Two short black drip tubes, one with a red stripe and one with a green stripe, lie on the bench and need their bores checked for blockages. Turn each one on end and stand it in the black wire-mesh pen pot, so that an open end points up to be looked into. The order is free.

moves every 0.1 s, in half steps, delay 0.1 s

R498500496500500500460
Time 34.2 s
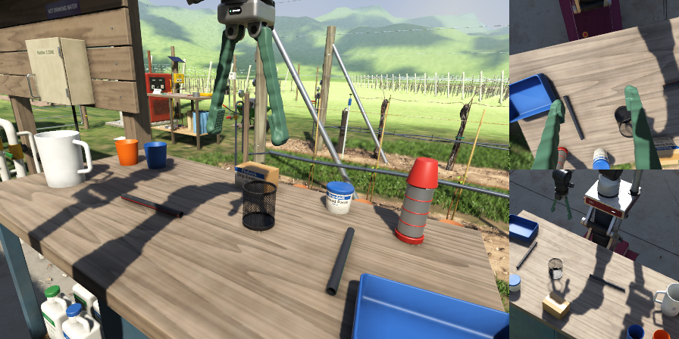C519 R498521347500600500416500554096e445413284

R512500500501500498460
R531504502504498498460
R555518504505498499477
R574536508506496497500
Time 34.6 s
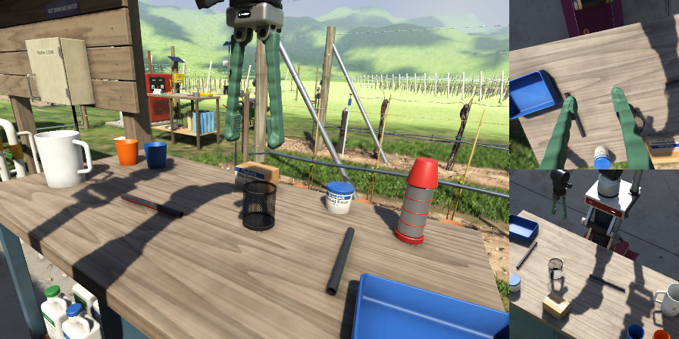C519 R502522348501600502415500553052e447414285

R580552509507496495500
R576560509510496494500
R572564507510494494500
R568568507510494494500
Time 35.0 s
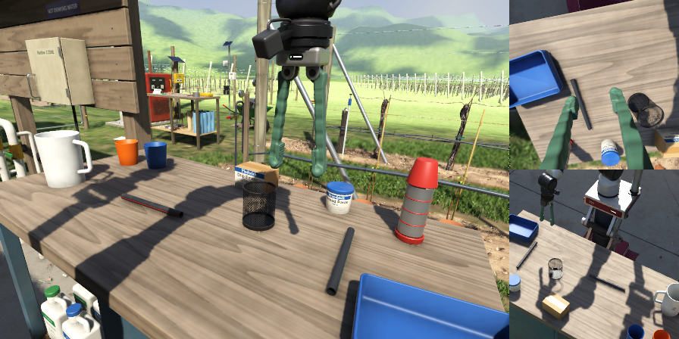C519 R520535351504600507413500550052e459421290

R564572509510496494500
R561574507508496493500
R554576506508496493500
R550578506510496494500
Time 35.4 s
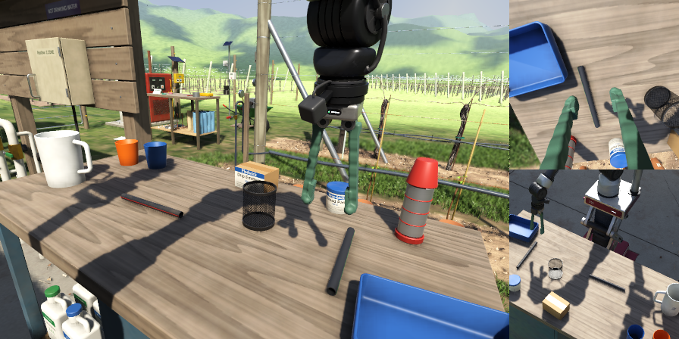C519 R534551353507599513412500547052e472431294

R537564503509496496500
R521544500507498495500
R507522500
hold
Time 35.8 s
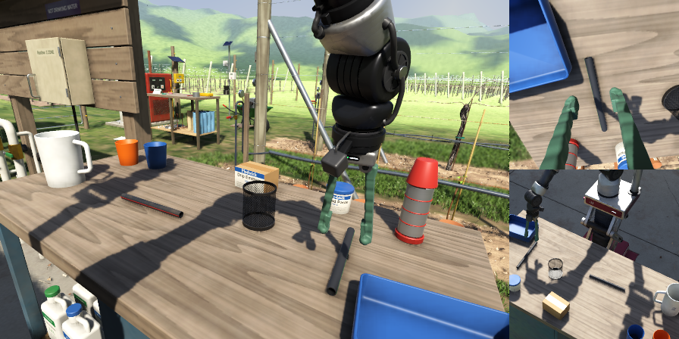C519 R541564354509598518411500545052e482440295

hold
R499498497
hold
hold
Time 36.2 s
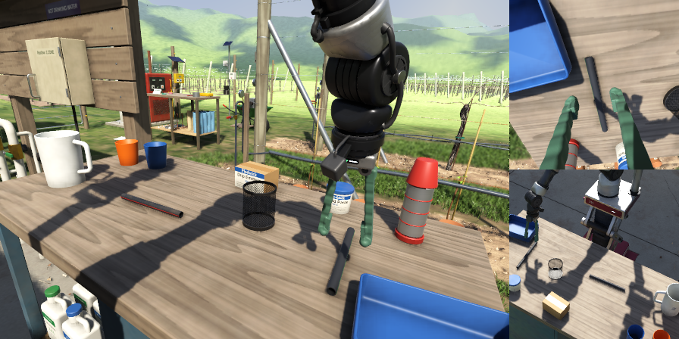C519 R541564354509598519411500545052e482440295

hold
R497496494
hold
hold
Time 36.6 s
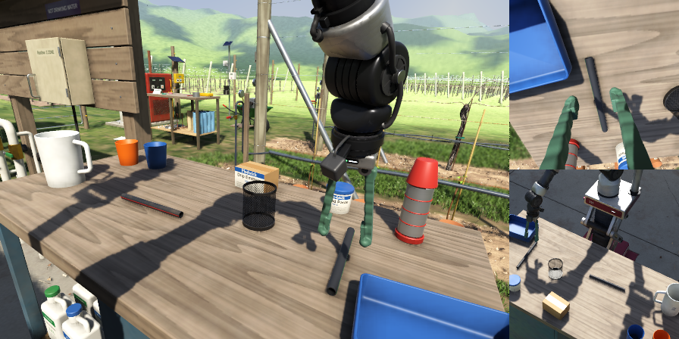C519 R541564354510598519411500545052e482440295

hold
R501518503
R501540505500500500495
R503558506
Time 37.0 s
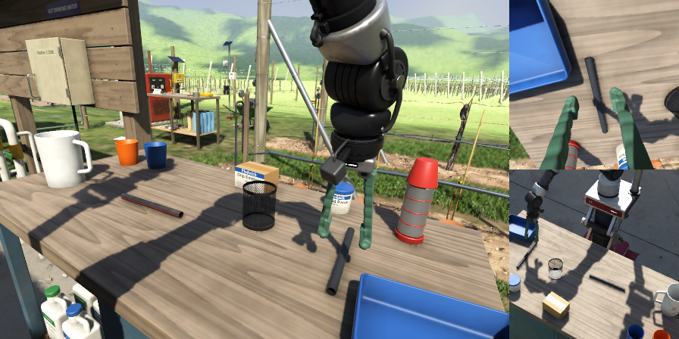C519 R541568355509598518411500545051e484443297

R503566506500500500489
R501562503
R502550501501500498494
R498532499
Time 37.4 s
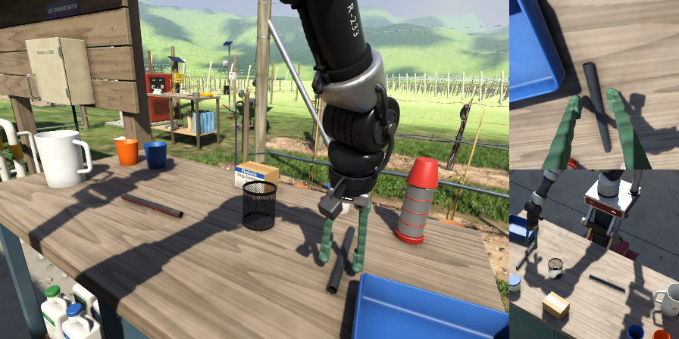C519 R542580356509598518411500545036e487450300

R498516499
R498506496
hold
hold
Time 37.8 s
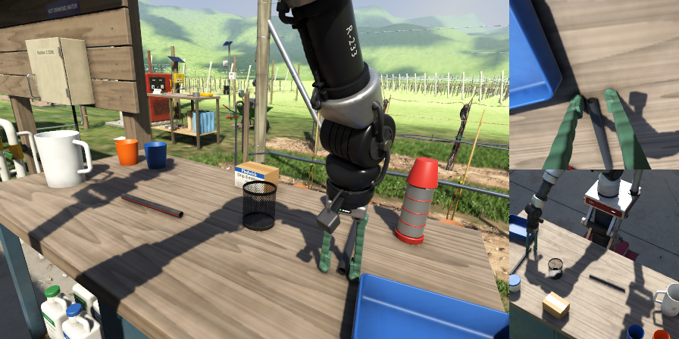C519 R542584356510598518411500545034e489453301

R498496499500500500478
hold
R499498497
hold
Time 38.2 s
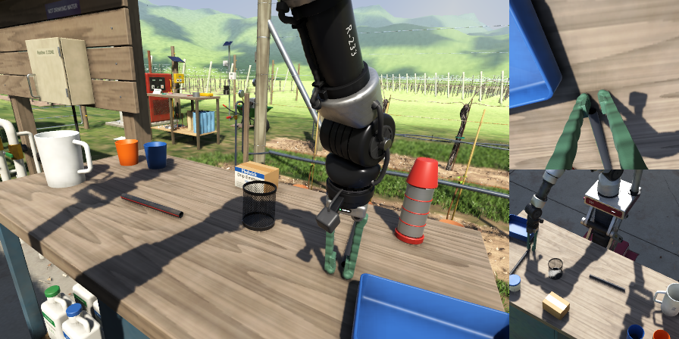C519 R542584356510598518411500545013e489453301

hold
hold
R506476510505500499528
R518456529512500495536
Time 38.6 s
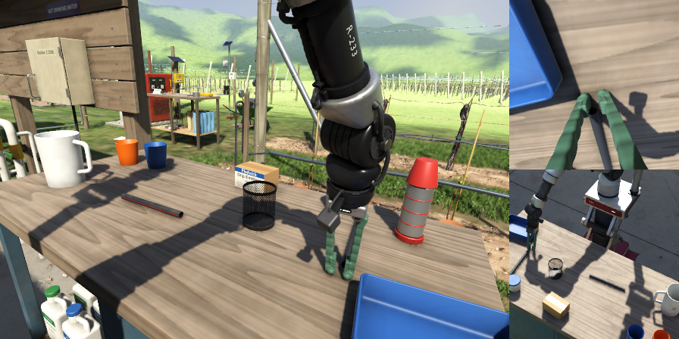C519 R542584356510598519411500545012e489453301

R534456549516500493500
R544474567516500493513
R544508564510500494500
R533534551506500497486
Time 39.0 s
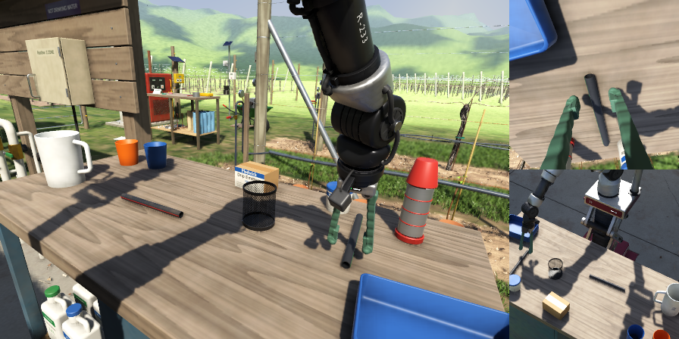C519 R551577369514595528411500545045e490454300

R517536526
R505522507504500498500
R498508499
hold
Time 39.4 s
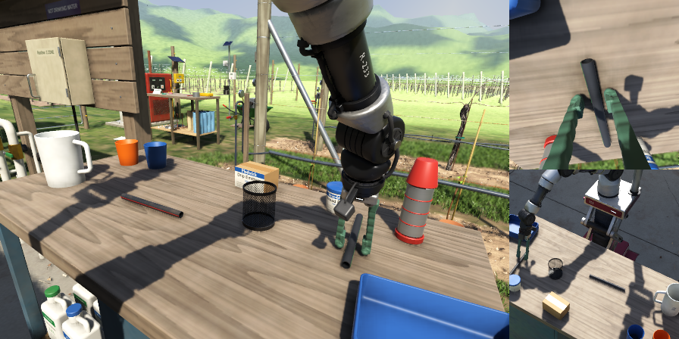C519 R554583374515594530411500545034e493463304

hold
R499498497500500500479
hold
hold
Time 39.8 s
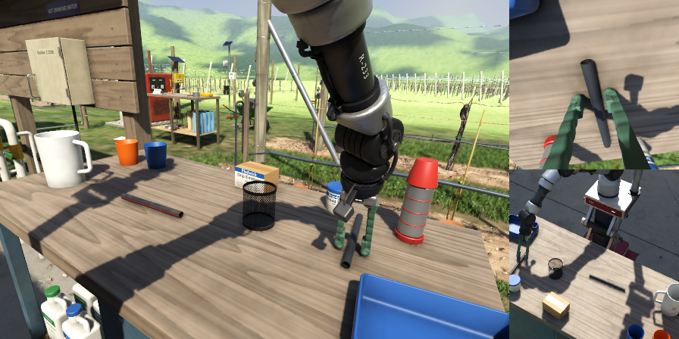C519 R554583375515594530411500545027e493463304

hold
hold
R498498496500500500495
hold
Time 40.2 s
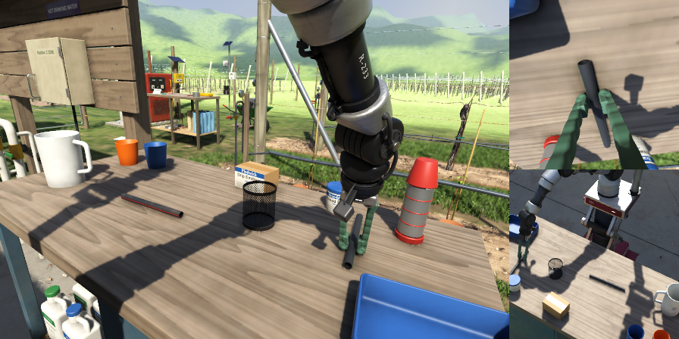C519 R554583375515594530411500545016e493464304

hold
R498486496495496497500
R498472496489490496500
R495456497482484492500
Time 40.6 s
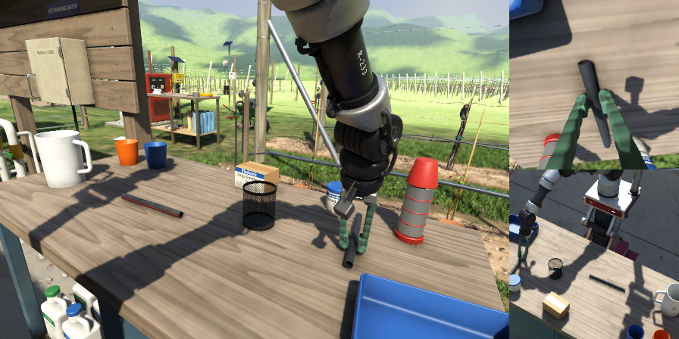C519 R554581375516595527409503541016e491462306

R493446496476480489500
R489440498473480487500
R487442502472478488500
R485444503472478488500
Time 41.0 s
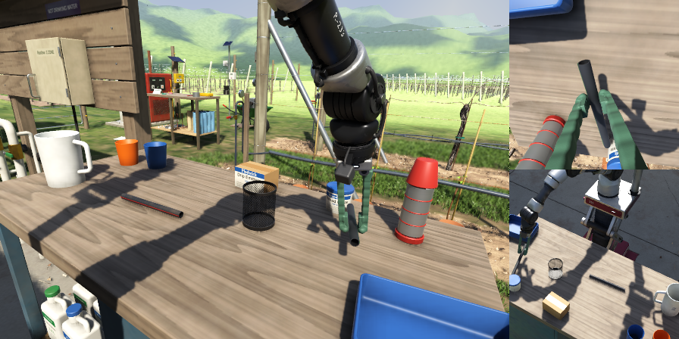C519 R553570375520597514405516527016e484458311

R486446501472480488500
R482442503472478488500
R479442504472478488500
R479444504473478487500
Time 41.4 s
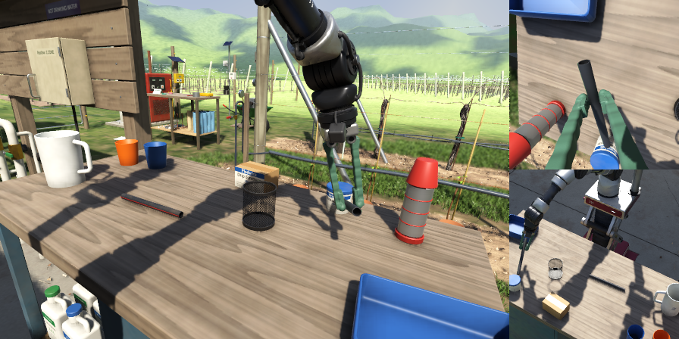C519 R550558376527596498404527506016e475455318

R478448506473478487500
R477448508472478488500
R474448508472480488500
R473448507472480488500
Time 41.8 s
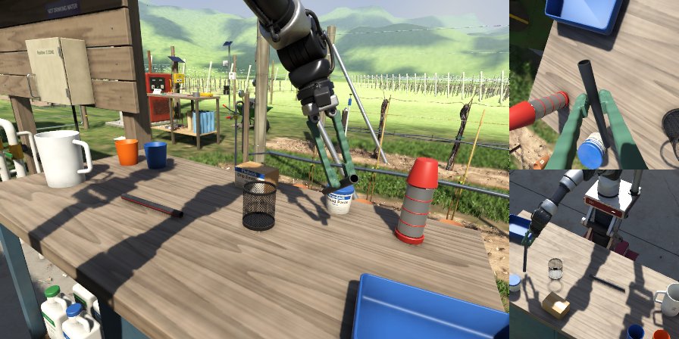C519 R545547379537591484408535483016e466453323

R472448509475478488500
R472450509475478488500
R472450512472478488500
R471452514472478488500
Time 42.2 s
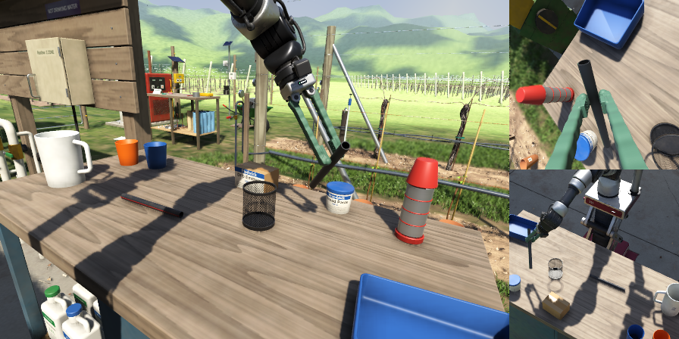C519 R540536382548583474415537461016e458452328

R467452513473478487500
R466452511473478487500
R467454513473478487500
R466456515475480488500
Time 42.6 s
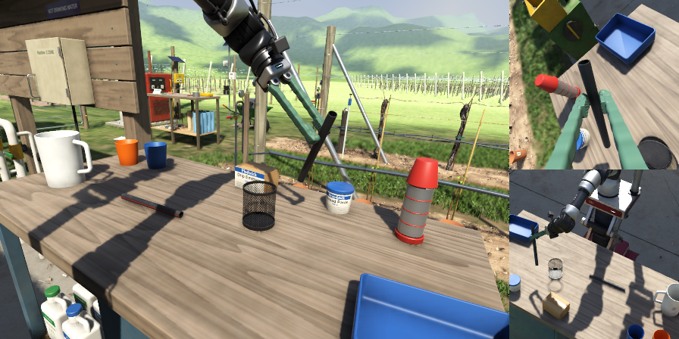C519 R532525386562571467429533438016e446452333

R465458517474480489500
R462460517472478488500
R459464518473478487500
R456466521473478487500
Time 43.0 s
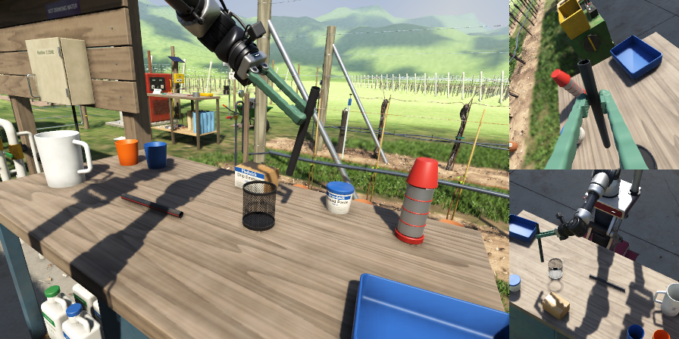C519 R526518390572560465441525423016e440453335

R456470521475478488500
R457480523475478488500
R454488524475478488500
R454500524475480488500
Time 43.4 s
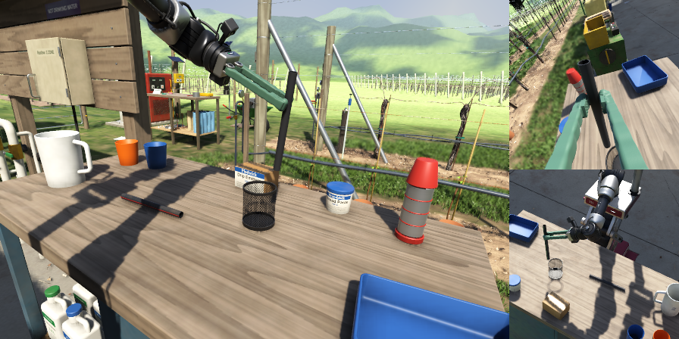C519 R516513396583546467457513411016e430453338

R459508523476480489500
R471512514482486492500
R483510506489492496500
R491506499495496497500
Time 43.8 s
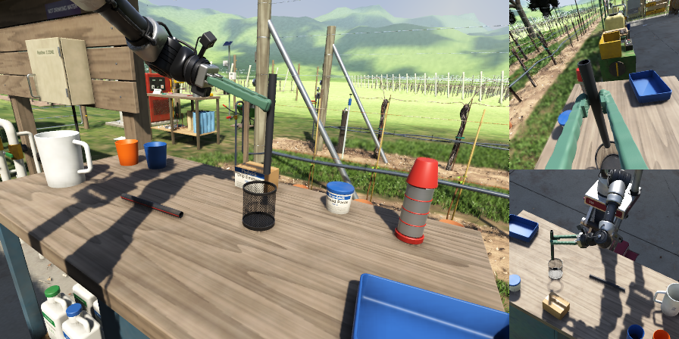C519 R509515401589535472469501405016e421457340

hold
hold
hold
hold
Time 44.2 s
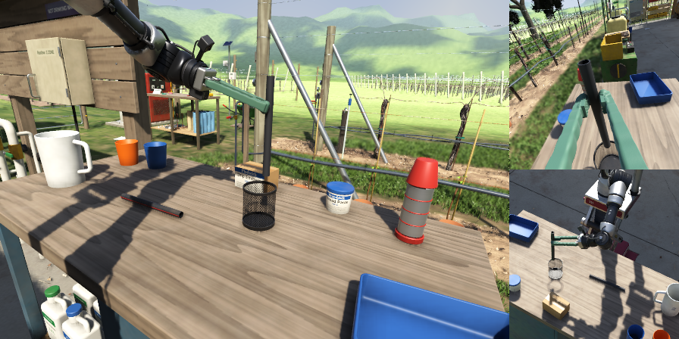C519 R508515402590534472470500404016e420458341

R500520496
R501546494503500499500
R501576494
R499594497
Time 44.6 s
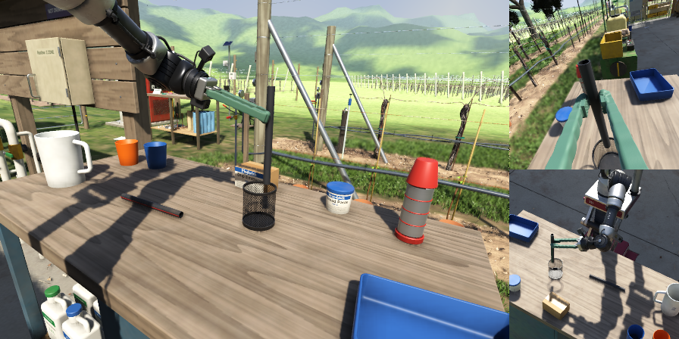C519 R509522401590534472470501405016e421460342

R499594497
R499580497
R499560495
R497538494
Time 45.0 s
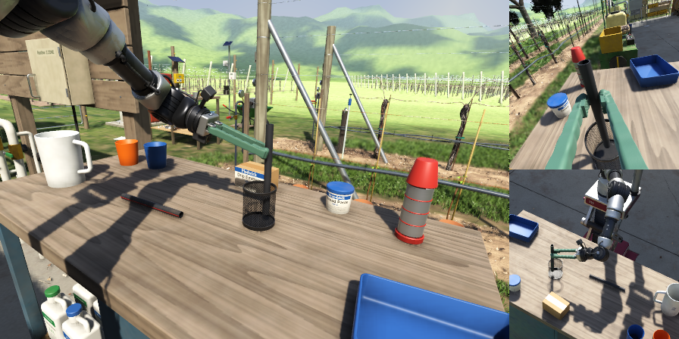C519 R509542401590534472470501405016e421472347

R496520495
R498510496
hold
hold
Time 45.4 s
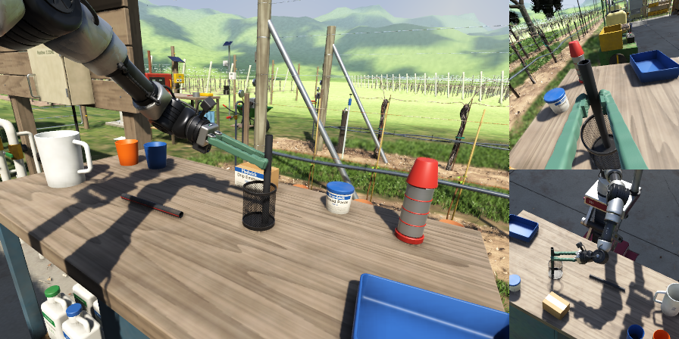C519 R509547401590534472470501405016e421476348

R498500496500500500510
R498500496500500500504
R498500496500500500530
hold
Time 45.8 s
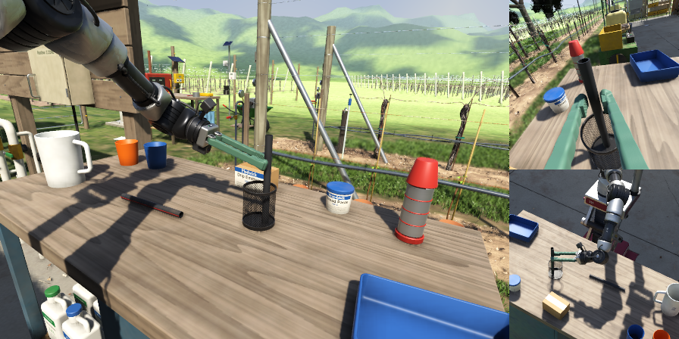C519 R509547401590534472470501405020e421476348

hold
hold
hold
hold
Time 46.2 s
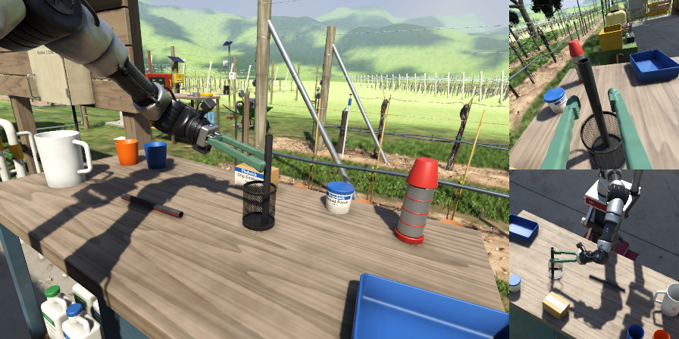C519 R509547401590534472470501405046e421476348

R492494498
R481490501
R465484505500500500503
R450480510
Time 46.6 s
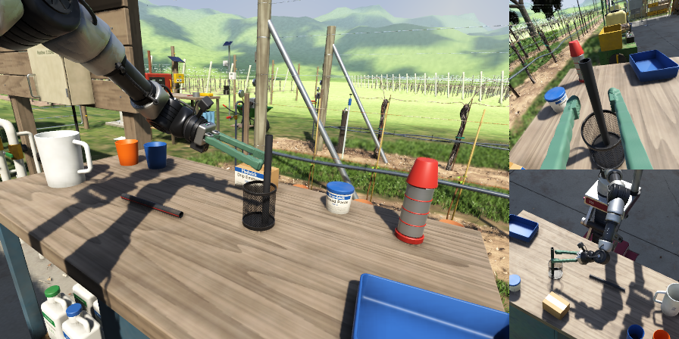C519 R505545402590534472470501405049e419475348

R450480510500500500503
R462484506
R476488502
R489492498
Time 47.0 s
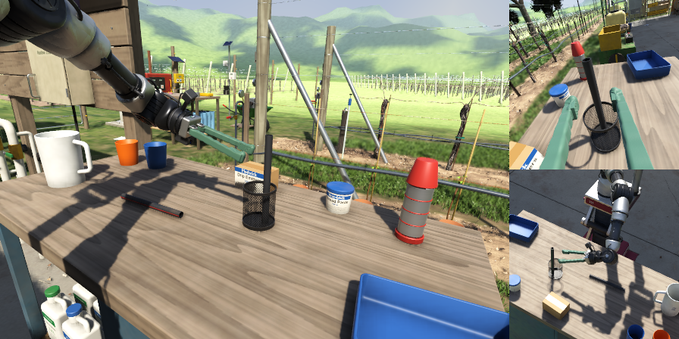C519 R497543405590534472470501405052e416475348

R496496495
R499498495
hold
hold
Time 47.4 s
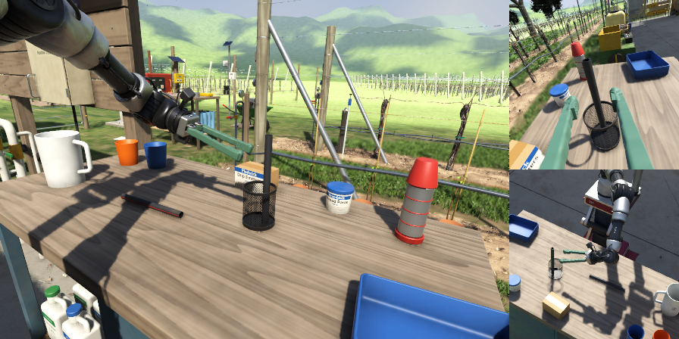C519 R497542405590534472470501405052e415475348

R490500497503500506500
R479502497508500514500
R466502499510502522500
R456504500513504530500
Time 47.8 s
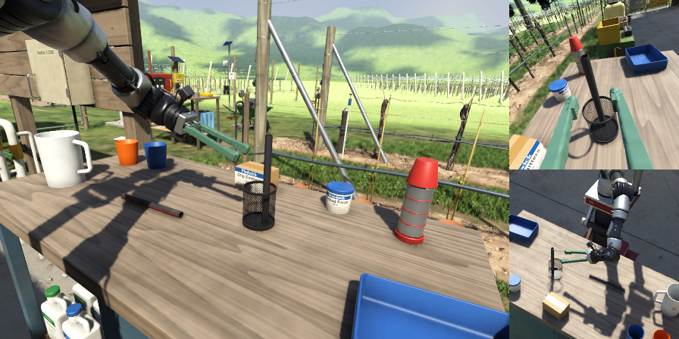C519 R492543405586544473469502405052e416470346

R453508501513504533500
R453508501513504533500
R453510501513504533500
R454510504513504533500
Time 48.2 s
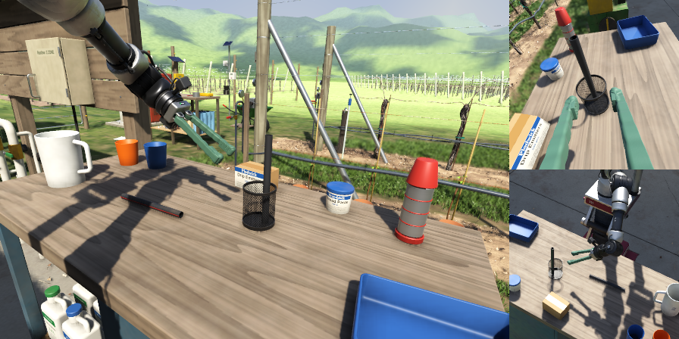C519 R484545406574563476466503406052e418463344

R454512504513502533500
R453514501513502533500
R453514501515504534500
R455516502515504534500
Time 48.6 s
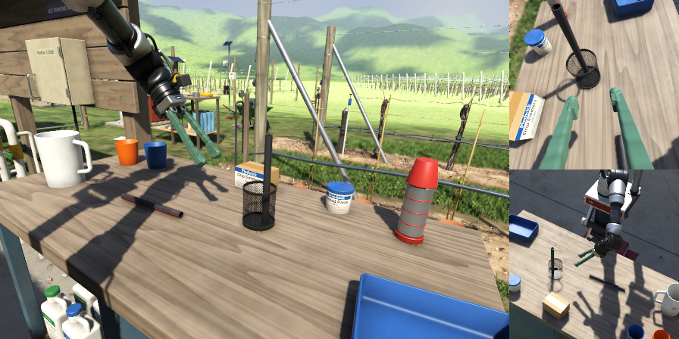C519 R473548408555582482463504407052e423456340

R455516502513504533500
R452516503513504533500
R454518504513504533500
R457520503513502533500
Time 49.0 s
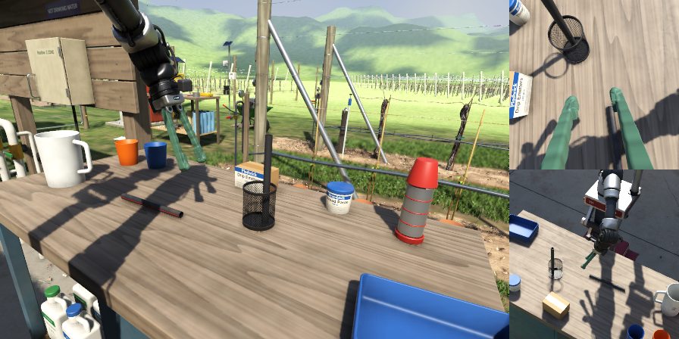C519 R464552409533594489459504409052e430450336

R457522503513502533500
R457522503513504533500
R457522503513504533500
R460524502513504533500
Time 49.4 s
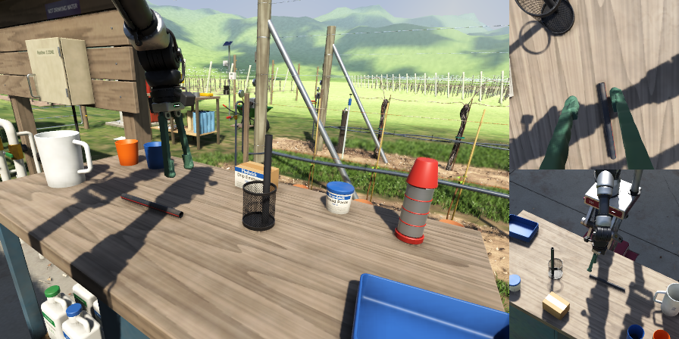C519 R454557411509600498456502410052e438448332

R462526501513502533500
R468526503513502530500
R477520500510502522500
R485512498508502514500
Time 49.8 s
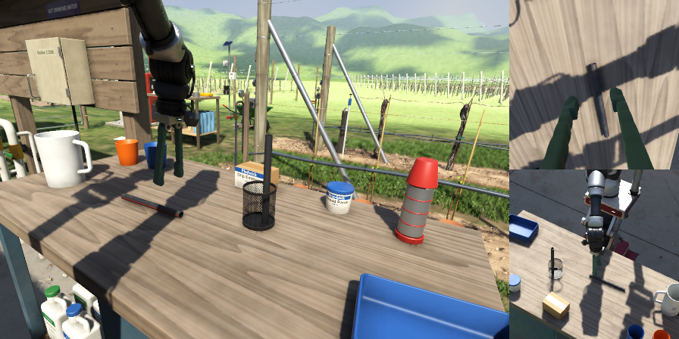C519 R447563412486599507454500411052e449449330

hold
R498500496501500503500
R498498496
hold
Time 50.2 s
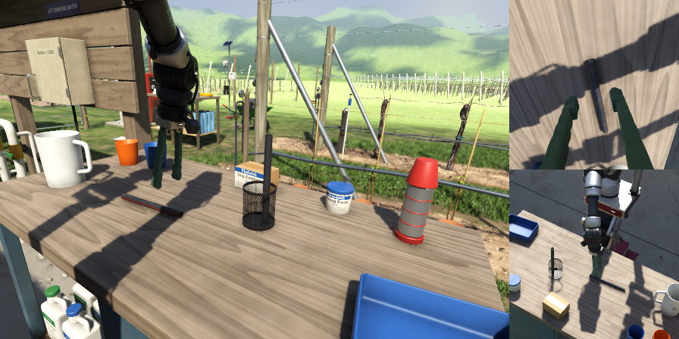C519 R446564412482598510453500412052e452450329

hold
hold
R494518499
R487540502500500500495
